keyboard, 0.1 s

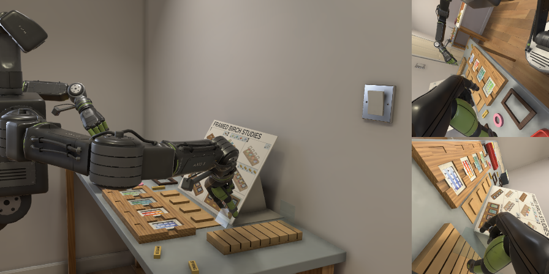R 68 370 1074, 44 87 21, -44 0 90, 41, tips 15 9 125, 15 85 126, 6 43 69, -10 41 61, -22 40 55. L -389 289 1536, 41 90 16, -35 -1 94, 64, tips 15 7 124, 15 -100 125, 6 -44 75, -10 -40 66, -22 -39 59. Base. Camera 461, 0 16 99, 100 -3 0

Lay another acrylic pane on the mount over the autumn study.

R> a16 f1 w5 k2 j3 x15 L> x1
